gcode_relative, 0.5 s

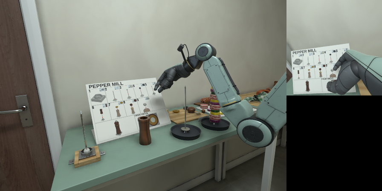R 610 -177 224, 57 40 -72, 58 -82 0, 28, tips 19 24 149, 20 88 150, 8 52 89, -14 48 79. Base. Camera 404 488 325, 40 -90 -19, -92 -39 -6

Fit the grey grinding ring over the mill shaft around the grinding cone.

G91 G1 X-65.8 Y-95.1 Z9.8 A-0.3 B0.8 C-5.0 S28.8
M100 (index) 0.1 3.4 -0.3
